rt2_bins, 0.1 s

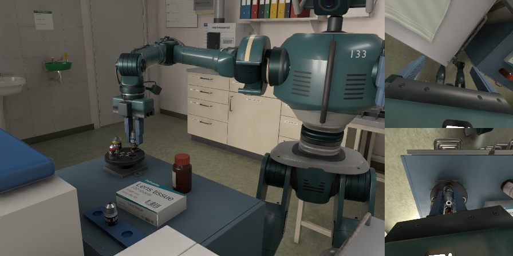R 299 -489 82, 1 0 -100, 13 99 0, 23. L 484 133 284, 0 0 -100, 0 -100 0, 110. Base. Camera 1029 -10 381, -88 -36 -30, -38 92 0

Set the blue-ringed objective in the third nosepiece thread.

0 128 128 126 128 128 128 212 128 128 128 128 128 128 0 128 128 128
